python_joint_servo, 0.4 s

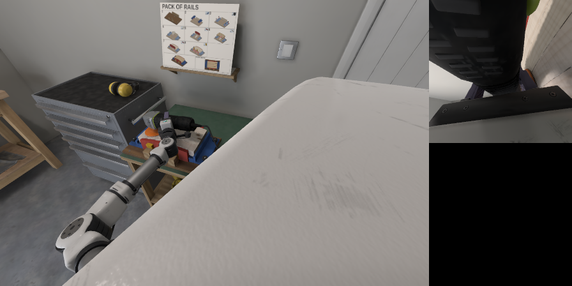R joints -8 66 88 89 16 -40 2, 839 -480 185, 77 -64 -6, -10 -2 -99, 61. Torso joints 668. Base. Head -52 42. Camera 222 -66 666, 46 -58 -67, -79 -62 0
arm.servo_j([-0.141, 1.160, 1.535, 1.547, 0.287, -0.703, 0.027])
arm.gripper.move(0.061)
torso.move(0.668)
base.move(0.000, 0.000, 0.000)
head.move(-0.907, 0.733)

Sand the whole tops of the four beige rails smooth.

arm.servo_j([-0.147, 1.200, 1.528, 1.507, 0.164, -0.660, 0.054])
arm.gripper.move(0.051)
